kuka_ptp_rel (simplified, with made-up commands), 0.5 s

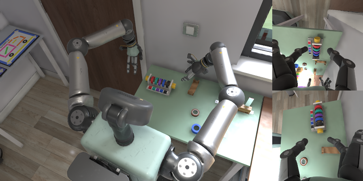R joints 97 14 -99 49 -71 43 131, 657 -14 183, -15 58 -80, 99 8 -12, 55, tips 0 -37 145, 23 101 131, 0 36 147, -23 103 129. L joints 115 39 -120 76 -73 30 -48, 627 291 189, 2 -20 -98, 100 8 1, 55, tips 0 37 145, 23 -102 129, 0 -36 146, -23 -99 133. Torso joints 658. Base. Camera -163 -256 1250, 45 35 -82, 49 -87 -10

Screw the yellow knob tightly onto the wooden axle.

END
